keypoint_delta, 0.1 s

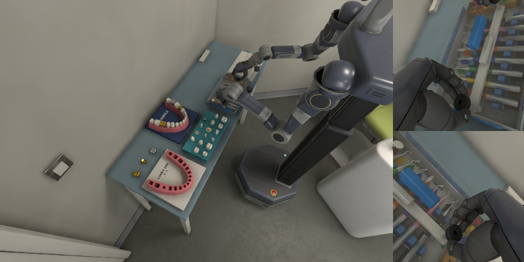R 276 951 1010, 0 100 -1, -97 0 26, 18, tips 15 30 123, 25 64 125, 6 63 124, -9 41 59, -21 40 53. L 170 950 811, 0 100 -1, 26 -1 -97, 19, tips 15 -30 124, 24 -64 126, 6 -64 125, -10 -41 57, -21 -40 52. Base. Camera 1025, 0 84 54, 100 0 0

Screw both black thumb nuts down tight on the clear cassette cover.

R500500498480499498518499508t503513496i498491497m499494497r500501498l500501499 L500501500486499514515499487t500491497i499505498m500504498r500500500l500499499 B500500500
